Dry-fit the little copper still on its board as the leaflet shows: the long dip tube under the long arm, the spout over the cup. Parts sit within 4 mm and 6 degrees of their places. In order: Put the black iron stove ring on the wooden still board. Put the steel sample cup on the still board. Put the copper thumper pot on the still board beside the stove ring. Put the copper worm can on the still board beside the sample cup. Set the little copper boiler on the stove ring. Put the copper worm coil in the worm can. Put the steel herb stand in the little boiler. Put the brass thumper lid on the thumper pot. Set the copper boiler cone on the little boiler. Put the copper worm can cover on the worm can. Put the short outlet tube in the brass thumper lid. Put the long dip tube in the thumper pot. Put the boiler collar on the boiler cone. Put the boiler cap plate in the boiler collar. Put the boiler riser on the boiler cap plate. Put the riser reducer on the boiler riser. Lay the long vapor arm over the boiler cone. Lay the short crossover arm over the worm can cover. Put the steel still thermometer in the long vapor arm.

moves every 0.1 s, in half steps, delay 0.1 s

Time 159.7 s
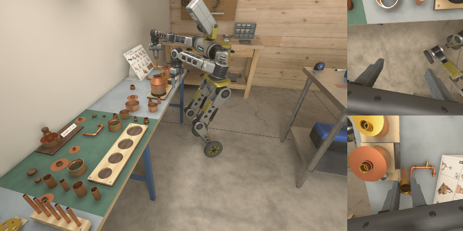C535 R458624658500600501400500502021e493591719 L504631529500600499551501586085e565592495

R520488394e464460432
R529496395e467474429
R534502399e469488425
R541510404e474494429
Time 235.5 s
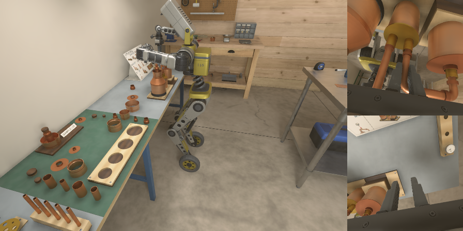C535 R464621700500600500530500596025e533582712 L475636627562577483526500596014e443587564

L500508500
L500504500
hold
hold
L500502500500500500511
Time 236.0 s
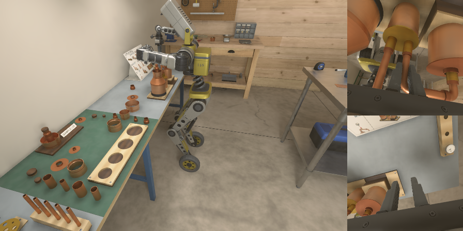C535 R464621700500600500530500596025e533582712 L475638627562577483526500596014e443587564

hold
hold
hold
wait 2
R505518522 L484480505
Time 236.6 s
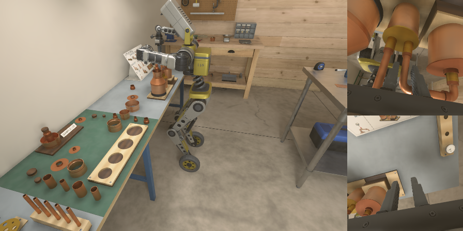C535 R464621700500600500530500596025e533582712 L475638627562577483526500596025e443587564

R508536545500500500504 L468462508
R513550564 L465460505
R516558572500500500509 L465466495500500503500
R519562575 L457472468501500507500
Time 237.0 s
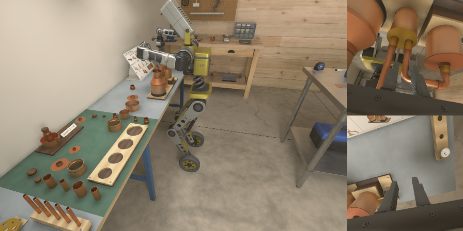C535 R466631713500600500530500596038e538586713 L467630627561577483526500597025e444584565

R518562577501500502510 L449476439504500512500
R519562575 L442482418505502516500
R520564573500500500505 L442484411505502519500
R520566573 L442488408505502519500
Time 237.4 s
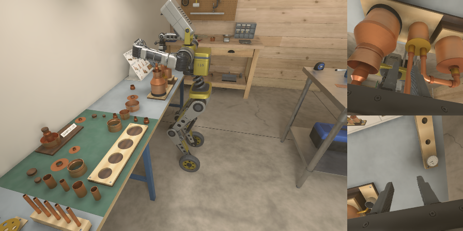C535 R470645730500600499530501596053e540589713 L455625611552584486527500596025e439577547

R519566569 L444492404505502522500
R517566563 L447494402506502523500
R516564556 L450494402507504525500
R512554541503498500500 L453498402507504525500e516482395
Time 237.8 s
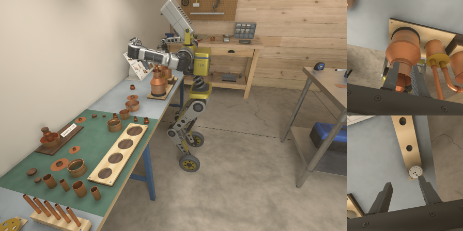C535 R474658743500600499530501596053e539591713 L445624592538592489528500596025e438574530

R507538525e487500500 L454500401507502525500e524486396
R504520512 L457500398507502525500
L459500400507502525500
R500500500 L459498400506502523500
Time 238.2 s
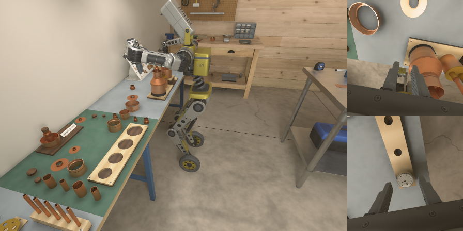C535 R475665747500600500529500596053e536592713 L434624567517598495530499595025e445572500

L457496398505502522500
L458496403504502517500
L459496410504502515500
L468496428503502510500
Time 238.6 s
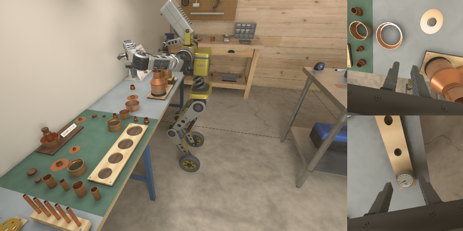C535 R475665747500600500529500596053e536592713 L425623546503600499531500595025e456577482

L477496449502500506500
L487498474500500503500
hold
hold
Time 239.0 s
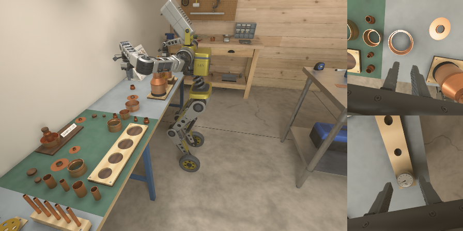C535 R475665747500600500529500596053e536592713 L422623539500600500532500595025e460579478

hold
R500516500
R502532499
R502534499
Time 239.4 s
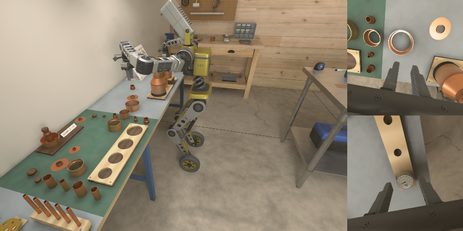C535 R475667747500600500529500596053e536592713 L422623539500600500532500595025e459579478

R500524500
R500512500
hold
hold
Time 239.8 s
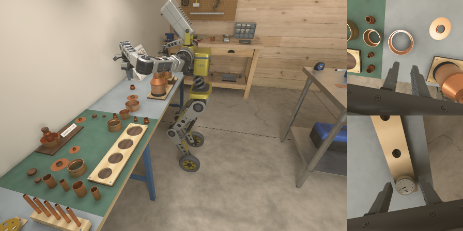C535 R475672747500600500529500596053e535593713 L422623539500600500532500595025e459578478

R502500499500500500467
hold
hold
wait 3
R498476501
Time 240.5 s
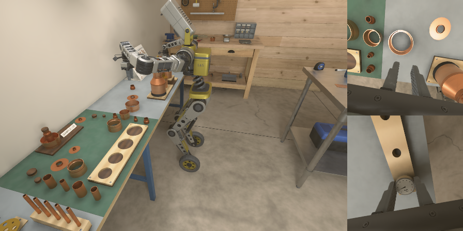C535 R476672747500600500529500596035e535593713 L422623539500600500532500595025e459578478

R499452498
R498442481
R496444460
R494444435
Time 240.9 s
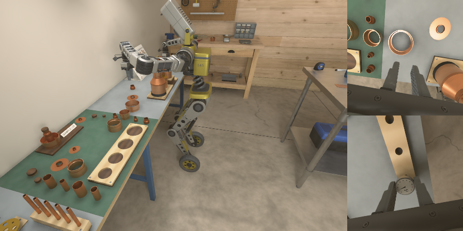C535 R475663746500600500529500596035e538592713 L422623539500600500532500595025e459578478

R492442419
R492442409
R492444407
R492446407
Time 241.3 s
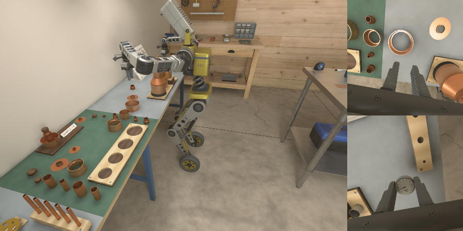C535 R474649727500600501529499596035e545591713 L422623539500600500532500595025e459578478

R492446407
R492446407497500500500
R491446405
R491446405e474478500
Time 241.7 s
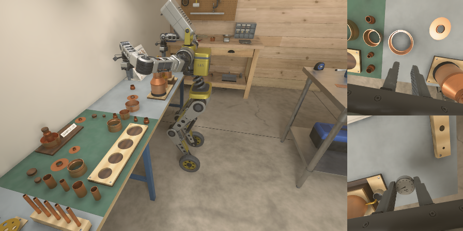C535 R472639709500600501529499596035e545590713 L422623539500600500532500595025e459578478

R492446407e466472499
R493446408e463472499
R494446405e456470497
R494446405e447462491
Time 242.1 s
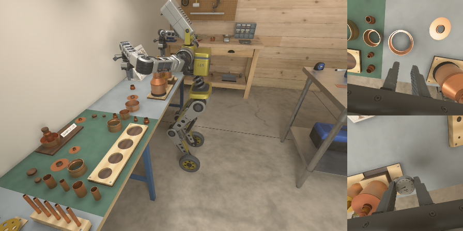C535 R471625686500600501529500596035e535583712 L422623539500600500532500595025e459578478

R494448405e444458488
R494448405e441456483
R494448405e438452477
R494450405e438448470
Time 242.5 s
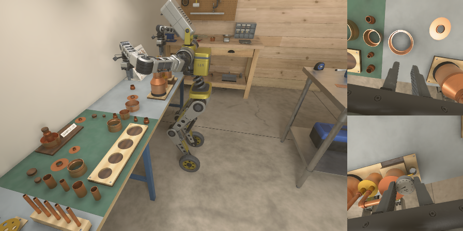C535 R470615667500600501529499596035e526576710 L422623539500600500532500595025e459578478

R492452404e440442463
R494454403
R494456403
R494458400
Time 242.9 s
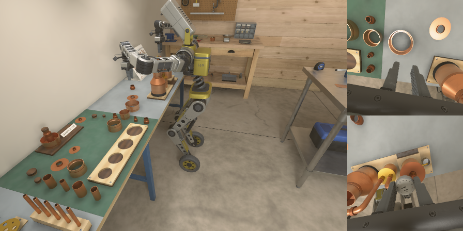C535 R469604646500600501529499596035e512563702 L422623539500600500532500595025e459578478

R494460400
R494462400
R494466403
R495472414e466460432
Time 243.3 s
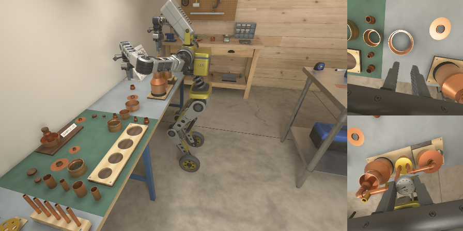C535 R467595624500600501529499596035e499552688 L422623539500600500532500595025e459578478

R497480428e477468442
R497486448
R497490461
R498494468
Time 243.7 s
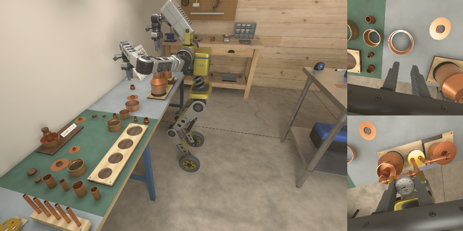C535 R467590607500600500529500596035e492545673 L422623539500600500532500595025e459578478

R498496468
R499500470
R498506476
R499504486
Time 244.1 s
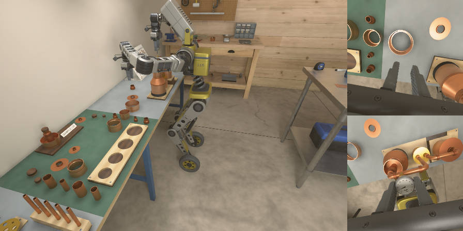C535 R467590600500600500529500596035e490543667 L422623539500600500532500595025e459578478

hold
R500500500
hold
hold
R502504499
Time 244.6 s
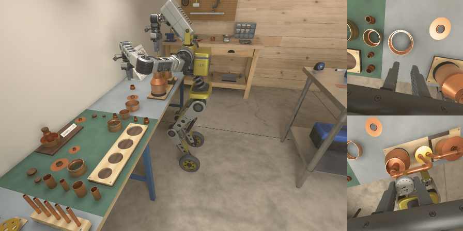C535 R466590599500600500529500596035e490543667 L422623539500600500532500595025e459578478

R504508499
R504510499
R502512499
R500512500
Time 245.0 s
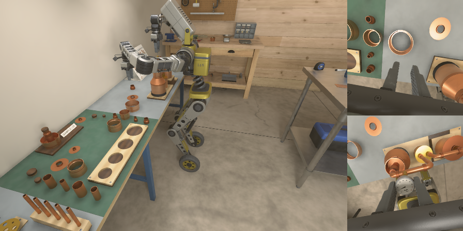C535 R467592599500600500529500596035e489544667 L422623539500600500532500595025e459578478

R500510500
R500510500
R500510500
R500510500
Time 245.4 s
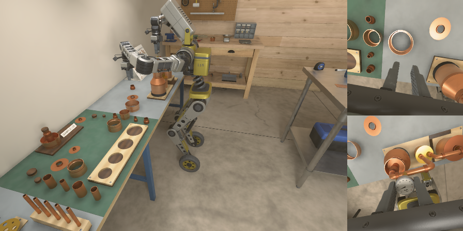C535 R467595599500600500529500596035e489544667 L422623539500600500532500595025e459578478

R500510500
R500512500
R500512500
R500508500
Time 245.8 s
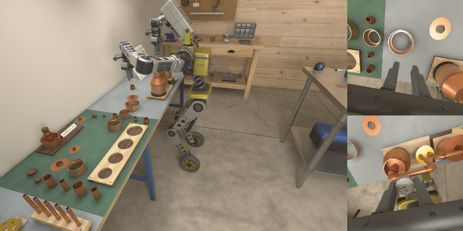C535 R467597599500600500529500596035e488545668 L422623539500600500532500595025e459578478

R500504500
hold
hold
R500502500499500498511
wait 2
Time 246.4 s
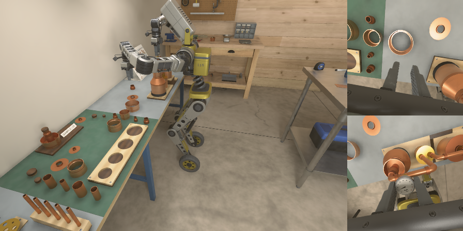C535 R467598599500600500529500596046e488546668 L422623539500600500532500595025e459578478

hold
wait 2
R500488500 L507482505
R501474502 L513466510500498500500
R504472505 L516466510e501482504
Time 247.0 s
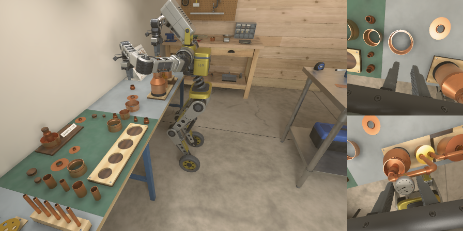C535 R467596599501600500529500596046e489545668 L423620539500600500532500595025e459577479

R503474507 L515474506e504482502
R505478516 L508486504
R510480528500502500500
R517476553
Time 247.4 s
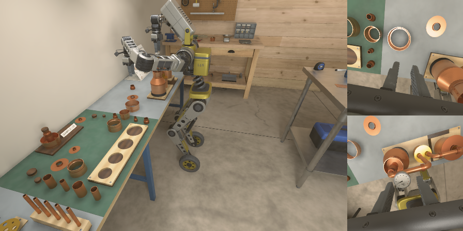C535 R468591601500600500529500596046e492544671 L425616541500600500531500595025e460575479

R524474575500504500500
R527480591500506500500
R527488591500506500500e558518569
R521494575 L500500500
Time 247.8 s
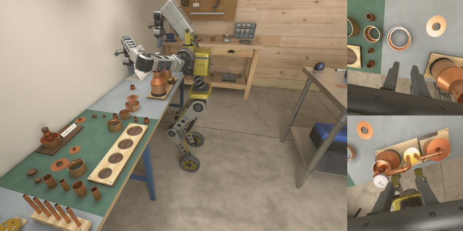C535 R472586616500600499532501595046e499546682 L425616541500600500531500595025e460575479

R517496553502502499500
R508498527
L500500500
R500500500
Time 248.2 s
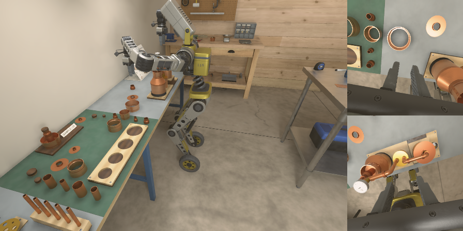C535 R476585628500600499534501594046e507550691 L425616541500600500531500595025e460575479

hold
hold
hold
hold
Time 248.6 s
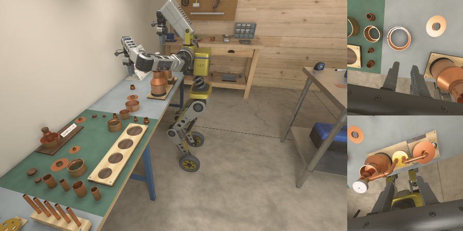C535 R476585628500600500534500594046e507550691 L426616541500600500531500595025e460575479

hold
hold
hold
hold
